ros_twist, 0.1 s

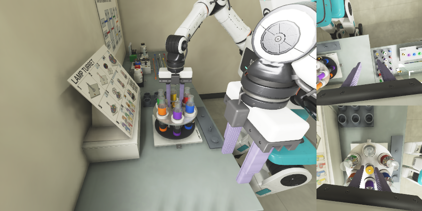R 438 9 150, 0 0 -100, -100 2 0, 40. L 314 368 247, 0 0 -100, -15 99 0, 60. Base. Camera 452 576 547, 9 -81 -58, -100 -7 -5

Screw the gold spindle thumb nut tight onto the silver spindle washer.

right_twist: {linear: {x: 0.002, y: 0.001, z: -0.008}, angular: {x: -0.07, y: 0.03, z: 2.07}}
right_gripper: {position: 0.040}
left_twist: {linear: {x: 0.000, y: 0.000, z: 0.000}, angular: {x: 0.00, y: 0.00, z: 0.00}}
left_gripper: {position: 0.060}
cmd_vel: {linear: {x: 0.000, y: 0.000}, angular: {z: 0.00}}
